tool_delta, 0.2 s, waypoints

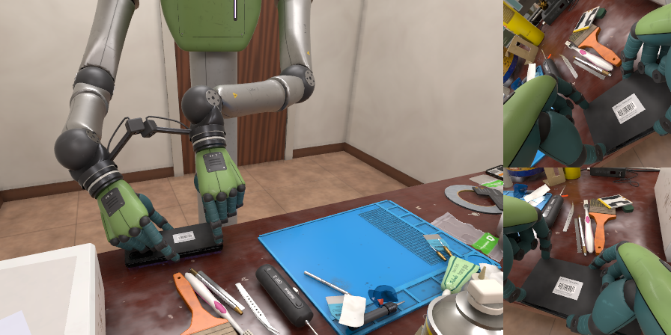R -137 367 500, 56 80 22, 33 3 -94, 43, tips 15 8 124, 15 88 125, 7 45 63, -10 43 56, -22 42 50. L -63 351 524, 4 100 1, -32 0 95, 35, tips 15 -13 125, 15 -81 126, 6 -45 64, -10 -43 56, -22 -41 51. Camera 382, 1 41 91, 100 -2 0

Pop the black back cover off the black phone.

R500500500499501500497t500499500i498501500m500500500r500500500l500500500 L499500502500500500485t501479497i502521497m500500500r500500500l501500501
